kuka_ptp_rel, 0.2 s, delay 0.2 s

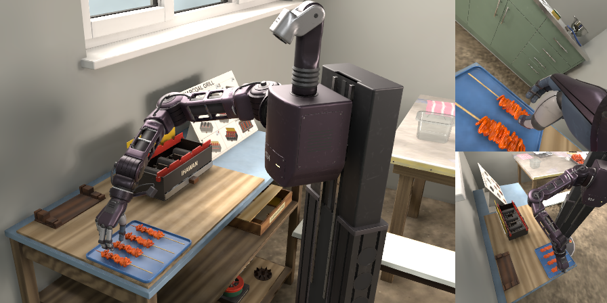R joints 73 48 -99 97 64 -35 19, 520 -123 73, -1 -1 -100, 75 66 -1, 32, tips 12 17 105, 20 62 105, 6 62 105, -9 34 55, -18 33 50. Torso joints 688. Base. Camera 614 998 844, -31 -85 -41, -94 34 2

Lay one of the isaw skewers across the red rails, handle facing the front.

PTP_REL {A1 -1.39, A2 -1.21, A3 -0.42, A4 -2.28, A5 -0.56, A6 1.63, A7 -0.24}
GRIP(32.5)
